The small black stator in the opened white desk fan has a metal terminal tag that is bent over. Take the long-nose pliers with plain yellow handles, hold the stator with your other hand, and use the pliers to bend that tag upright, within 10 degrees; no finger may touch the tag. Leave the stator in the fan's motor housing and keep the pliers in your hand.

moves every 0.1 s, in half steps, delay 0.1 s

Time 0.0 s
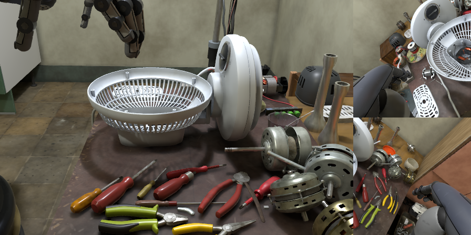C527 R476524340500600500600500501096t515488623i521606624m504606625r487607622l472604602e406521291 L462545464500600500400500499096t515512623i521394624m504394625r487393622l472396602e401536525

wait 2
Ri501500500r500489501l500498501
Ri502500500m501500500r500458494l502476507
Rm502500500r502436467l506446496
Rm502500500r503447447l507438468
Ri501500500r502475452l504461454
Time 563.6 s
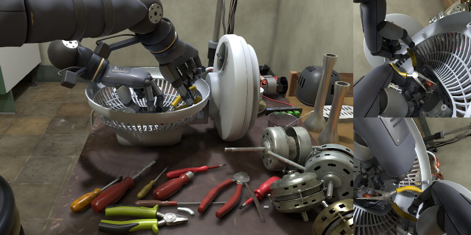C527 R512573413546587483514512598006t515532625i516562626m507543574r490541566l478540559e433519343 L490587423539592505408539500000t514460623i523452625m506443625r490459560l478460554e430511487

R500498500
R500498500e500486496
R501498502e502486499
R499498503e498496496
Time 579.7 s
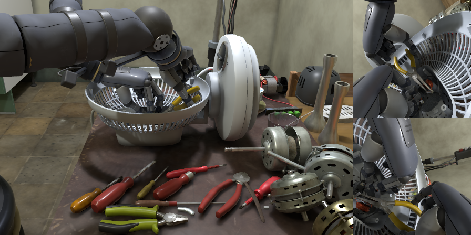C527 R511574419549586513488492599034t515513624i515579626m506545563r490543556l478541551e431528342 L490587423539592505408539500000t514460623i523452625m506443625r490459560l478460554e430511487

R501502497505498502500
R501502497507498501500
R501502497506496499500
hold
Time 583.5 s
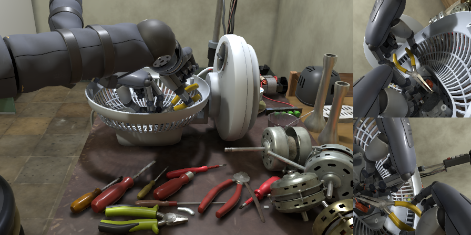C527 R510573418549583526482480596033t514513624i515578626m506545563r490543556l478541551e429533339 L490587423539592505408539500000t514460623i523452625m506443625r490459560l478460554e430511487

hold
hold
hold
hold
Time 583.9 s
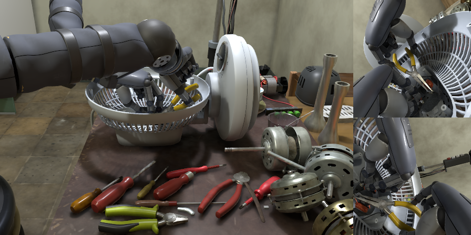C527 R510572418549583526482480596033t514513624i515578626m506545563r490543556l478541551e429533339 L490587423539592505408539500000t514460623i523452625m506443625r490459560l478460554e430511487

R499504498503498501500
R499504498504496500500
R501504497506496499500
R499504498506496499500
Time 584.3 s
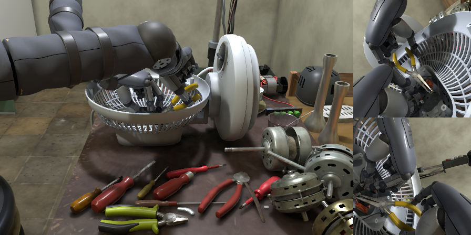C527 R510572418549582529481477595033t514513624i514578626m506545563r490543556l478541551e429534339 L490587423539592505408539500000t514460623i523452625m506443625r490459560l478460554e430511487

R498502496
R498502496504498500500
R501504497506496499500
R501504497506496499500
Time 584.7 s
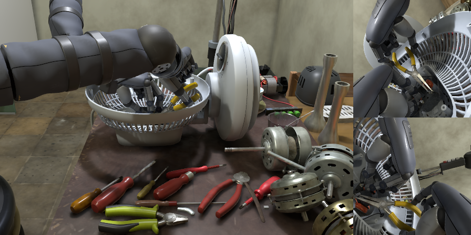C527 R510572418549581533479474594033t514513624i514578626m506545563r490543556l478541551e428536338 L490587423539592505408539500000t514460623i523452625m506443625r490459560l478460554e430511487

R499502498506496499500
R498502496
R499504498503498501500
hold
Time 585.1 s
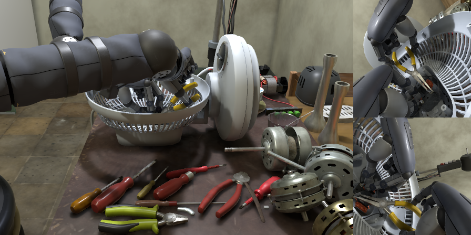C527 R510572417549580536478472593033t515513624i514578626m506545563r490543556l478541551e428537338 L490587423539592505408539500000t514460623i523452625m506443625r490459560l478460554e430511487

hold
hold
hold
hold
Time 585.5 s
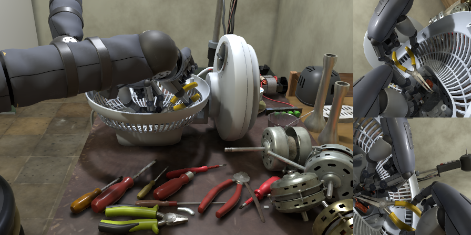C527 R510572417549580536477472593033t514514624i514578626m506545563r490543556l478541551e428537338 L490587423539592505408539500000t514460623i523452625m506443625r490459560l478460554e430511487

hold
hold
hold
hold
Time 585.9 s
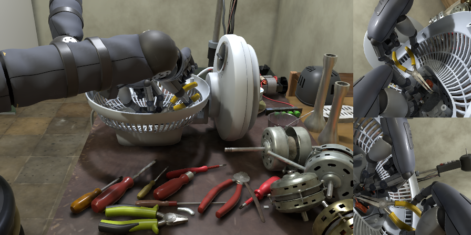C527 R510572417549580536477472593032t514514624i514578626m506545563r490543556l478541551e428537338 L490587423539592505408539500000t514460623i523452625m506443625r490459560l478460554e430511487

hold
hold
R500504500502498499500
R497504499504496498500
R497504497506496499500
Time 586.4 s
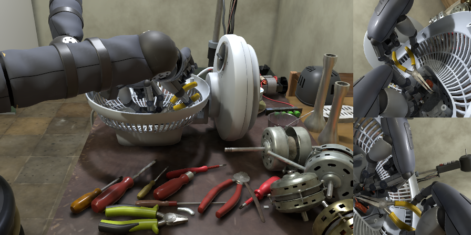C527 R510572417549579538476471593032t514514624i514578626m506545563r490543556l478541551e428538337 L490587423539592505408539500000t514460623i523452625m506443625r490459560l478460554e430511487

R499504498
R499504498504496500500
R497502499506496498500
R499504498506496498500
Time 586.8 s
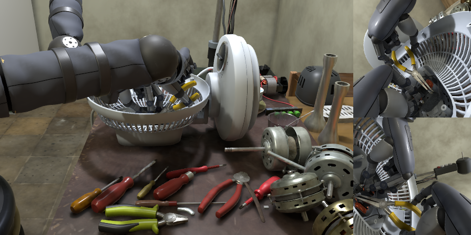C527 R509571417549577541474468591033t514514624i514578626m506545563r490543556l478541551e427539337 L490587423539592505408539500000t514460623i523452625m506443625r490459560l478460554e430511487

R499504498504496500500
R497504499504496500500
R497504497
R499504498504498498500
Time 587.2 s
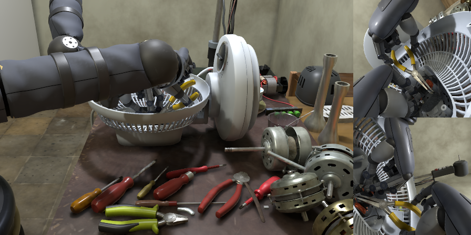C527 R509571417549575544472466590032t514514624i514578626m506545563r490543556l478541551e426540337 L490587423539592505408539500000t514460623i523452625m506443625r490459560l478460554e430511487

hold
hold
hold
hold
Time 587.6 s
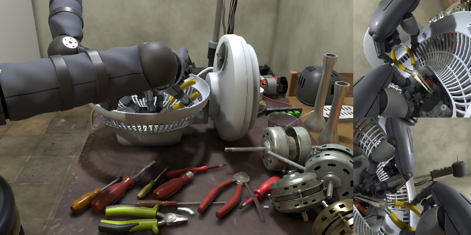C527 R509571417550574545472465589032t514514624i514578626m506545563r490543556l478541551e426541336 L490587423539592505408539500000t514460623i523452625m506443625r490459560l478460554e430511487

hold
hold
hold
hold
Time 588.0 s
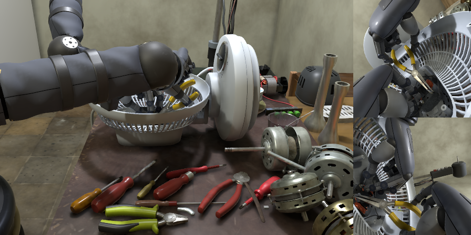C527 R509571417550574545472465589032t514514624i514577626m506545563r490543556l478541551e426541336 L490587423539592505408539500000t514460623i523452625m506443625r490459560l478460554e430511487

hold
hold
hold
hold
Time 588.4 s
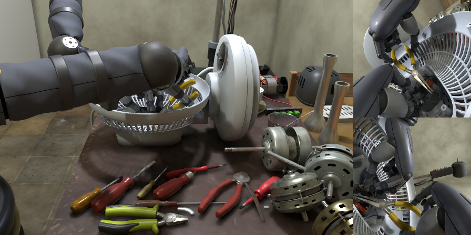C527 R509571417550574545472465589032t514514624i514577625m506545563r490543556l478541551e426541336 L490587423539592505408539500000t514460623i523452625m506443625r490459560l478460554e430511487

hold
Rt504522496
R500506500
hold
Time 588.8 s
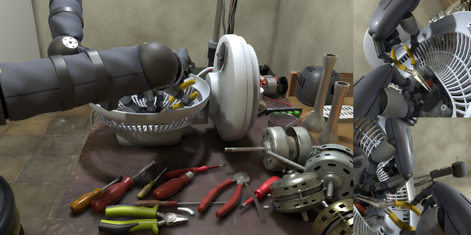C527 R509571417550574545472465589031t514515624i514577625m506545563r490543556l478541551e426541336 L490587423539592505408539500000t514460623i523452625m506443625r490459560l478460554e430511487

hold
R500506500501498502500
R499504498503496501500
R497504499504496498500
R497504499506498498500
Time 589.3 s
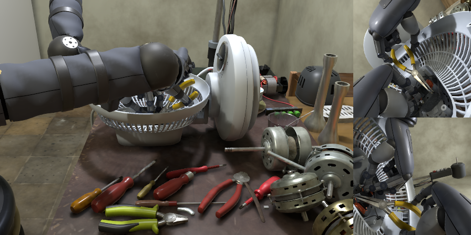C527 R509570416550573547470464588032t514515624i514577625m506545563r490543556l478541551e426541337 L490587423539592505408539500000t514460623i523452625m506443625r490459560l478460554e430511487

R497506499506498499500
R498506496504496500500
R498504496504496498500
R497504499504496498500
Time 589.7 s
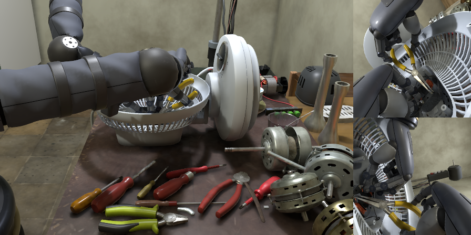C527 R508570416550570550468461586032t514515624i514577625m506545563r490543556l478541551e425543336 L490587423539592505408539500000t514460623i523452625m506443625r490459560l478460554e430511487

R497504499504496498500
R499506498504496498500
R499506498
R500506500503498501500
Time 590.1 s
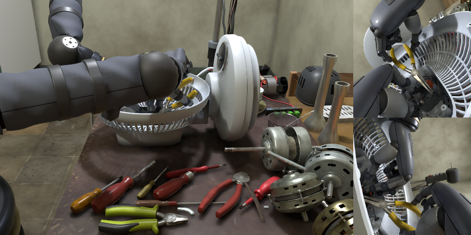C527 R508570416550568553466460585032t514515624i514577625m506545563r490543556l478541551e425543336 L490587423539592505408539500000t514460623i523452625m506443625r490459560l478460554e430511487

hold
hold
hold
hold
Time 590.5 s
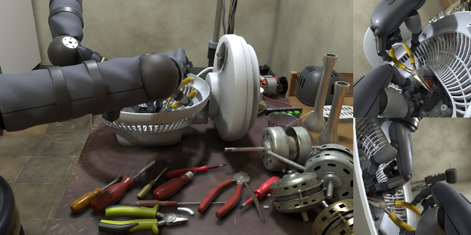C527 R508570416550568553465459584031t514515624i514577625m506545563r490543556l478541551e425544337 L490587423539592505408539500000t514460623i523452625m506443625r490459560l478460554e430511487

hold
hold
hold
hold
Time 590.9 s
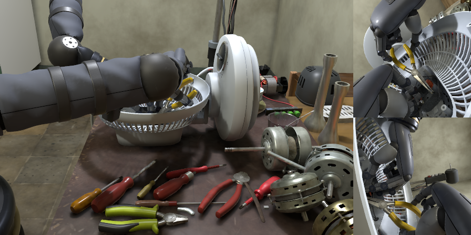C527 R508570416550568553465459584031t514515624i514577625m506545563r490543556l478541551e425544337 L490587423539592505408539500000t514460623i523452625m506443625r490459560l478460554e430511487

hold
hold
hold
hold
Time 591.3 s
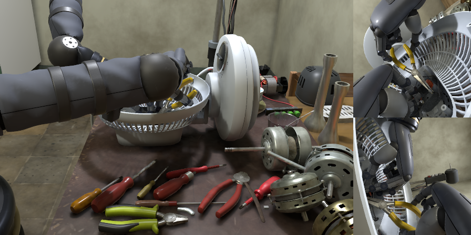C527 R508569416550568554465459584031t514515624i514577625m506545563r490543556l478541551e425544337 L490587423539592505408539500000t514460623i523452625m506443625r490459560l478460554e430511487

hold
hold
hold
hold
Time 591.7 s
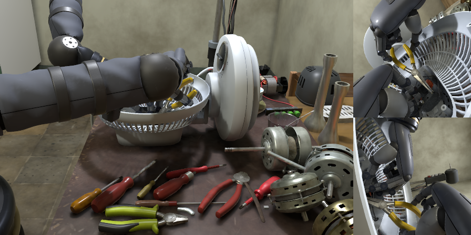C527 R508569416550568554465459584031t514515624i514577625m506545563r490543556l478541551e425544337 L490587423539592505408539500000t514460623i523452625m506443625r490459560l478460554e430511487

hold
R498506501498502501500t504520497i503477494
R498506501496506500500t504517498i502480495e501494482
R499506503494506501500t504515498i502482496
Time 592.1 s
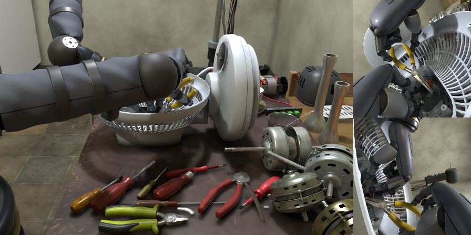C527 R508569416552568552467460586031t514514624i514576625m506545563r490543556l478541551e425543335 L490587423539592505408539500000t514460623i523452625m506443625r490459560l478460554e430511487

R499506503494506501500t504514499i502484497
R499506503494504501500i502485497
R500506500496504500500t503513499i502486498
Ri502487498
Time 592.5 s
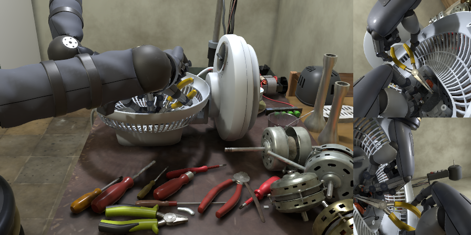C527 R508569416554570547470464588032t515514625i514576625m506545563r490543556l478541551e425542333 L490587423539592505408539500000t514460623i523452625m506443625r490459560l478460554e430511487

hold
Rt503512499
hold
Rt502511499i502488498
R501506502496502502500t502510499i502490498
R500506504494504501500t502509499
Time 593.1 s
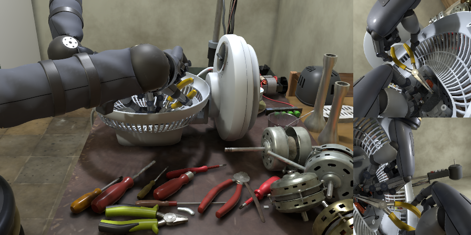C527 R508569416554571545471465589032t514514625i514576625m506545563r490543556l478541551e425542332 L490587423539592505408539500000t514460623i523452625m506443625r490459560l478460554e430511487

R500504504493506499500t502508499i502491499
R501504502493508499500
R501504502491508499500i501492499
R502504504491508499500
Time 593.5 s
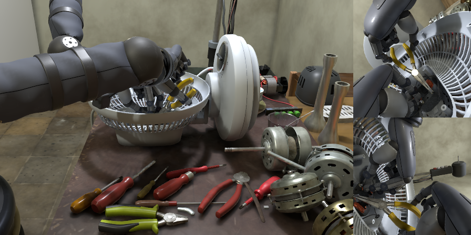C527 R508569416557572539475470592032t515514624i515576625m506545563r490543556l478541551e425540330 L490587423539592505408539500000t514460623i523452625m506443625r490459560l478460554e430511487

R502502504493508499500t502507500
R502502504496508500500
R503502501
R503502501498500501500
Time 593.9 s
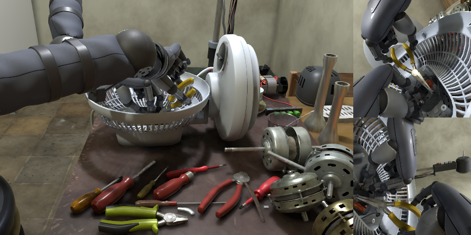C527 R508569416560573533480474594032t515513625i515576625m506545563r490543556l478541551e425538329 L490587423539592505408539500000t514460623i523452625m506443625r490459560l478460554e430511487

hold
hold
R503502501500502500500
R504502500498502501500
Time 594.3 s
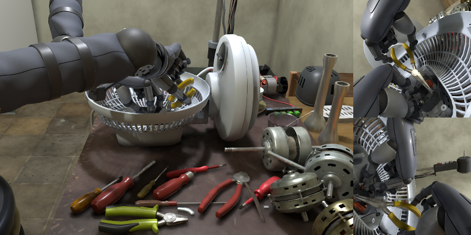C527 R508569416560573532480475595032t515513625i515576625m506545563r490543556l478541551e426537329 L490587423539592505408539500000t514460623i523452625m506443625r490459560l478460554e430511487

R505500502497502499500
R505500502497502499500
R505500502498504501500t500508499i501493499
R504500500
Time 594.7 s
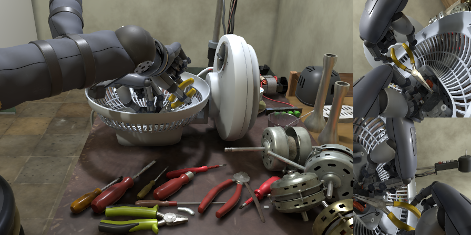C527 R508569417561574530481477595032t516513625i515575625m506545563r490543556l478541551e426536329 L490587423539592505408539500000t514460623i523452625m506443625r490459560l478460554e430511487

hold
R504500500
hold
Rt498508499
hold
R503500501497502499500
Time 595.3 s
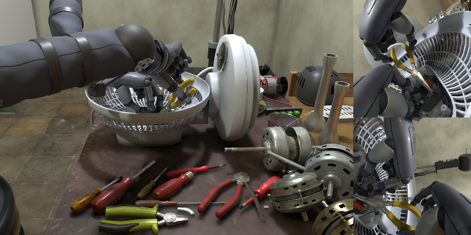C527 R508569417561574529482477596032t517513624i516575625m506545563r490543556l478541551e426536329 L490587423539592505408539500000t514460623i523452625m506443625r490459560l478460554e430511487

R503500501496504500500
R505500502496506500500
R505500502496506500500
R505498502495506498500
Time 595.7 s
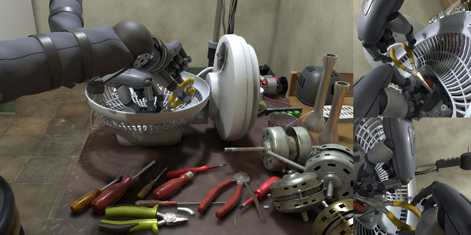C527 R509569417562574525485480597032t517513624i516575625m506545563r490543556l478541551e427533329 L490587423539592505408539500000t514460623i523452625m506443625r490459560l478460554e430511487

hold
R503504501498502501500
R502504499
hold
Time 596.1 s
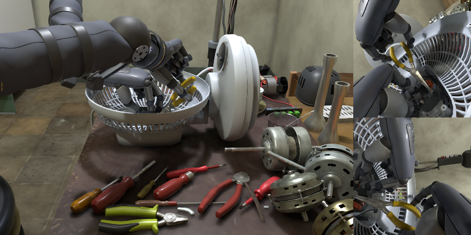C527 R509568417563574522487482597032t516514624i515575625m506545563r490543556l478541551e427532329 L490587423539592505408539500000t514460623i523452625m506443625r490459560l478460554e430511487

hold
R503502501497502499500t498508499i501492499
R505502502
R507500501496504500500t498511499i501489499
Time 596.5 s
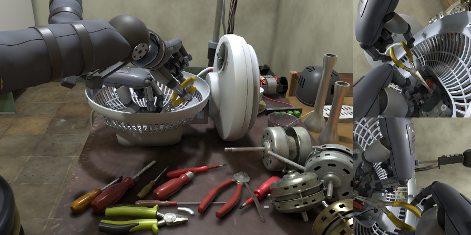C527 R509568417564574521488483598032t516514624i516575625m506545563r490543556l478541551e427531329 L490587423539592505408539500000t514460623i523452625m506442625r490459560l478460554e430511487

R507498501
R506496504497502499500
R508494503
R510492502500502500500
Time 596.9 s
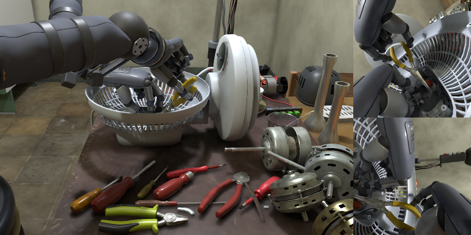C527 R510567417564574518490485598031t515514624i516575625m506545563r490543556l478541551e428529329 L490587423539592505408539500000t514460623i523452625m506442625r490459560l478460554e430511487

R509494501
R504500500498500501500
R503502501
hold
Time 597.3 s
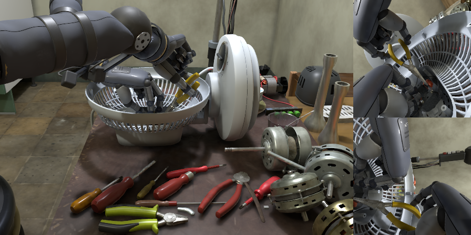C527 R511566417564575517490485598031t515514624i515575625m506545563r490543556l478541551e429529330 L490587423539592505408539500000t514460623i523452625m506442625r490459560l478460554e430511487

hold
R503502501t500513498i501487497
R503500501t501521497i502481496m500500501r500500501l500500501
R503496501t501523496i503479495
R504492500t501524496i503478495
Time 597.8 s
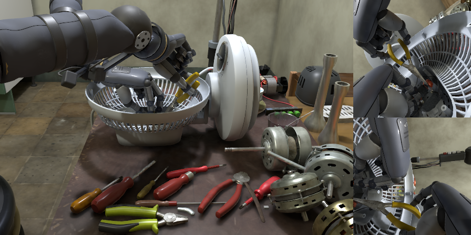C527 R511565417564575517490486598030t515514624i516574625m506545563r490543556l478541551e429528330 L490587423539592505408539500000t514460623i523452625m506442625r490459560l478460554e430511487

R504486500i502478494m500500499l501500499
R504482500r500500499
R504476500
R504472500
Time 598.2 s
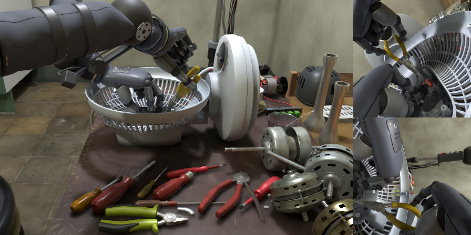C527 R511561417564575517490485598030t514514624i515574625m506545562r490543556l478541551e429526330 L490587423539592505408539500000t514460623i523452625m506442625r490459560l478460554e430511487

R504474500
R503480501
R503488501e501486497
Re502490499
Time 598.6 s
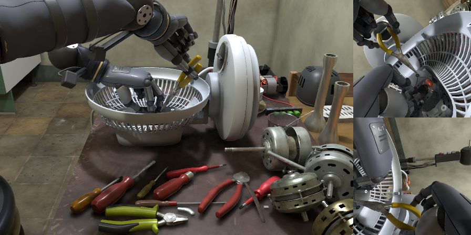C527 R511556418564575517490486598030t514514624i515574625m506545562r490543556l478541551e430523330 L490587423539592505408539500000t514460623i523452625m506442625r490459560l478460554e430511487

hold
hold
R503496501 L498522505
R503486501 L498516505
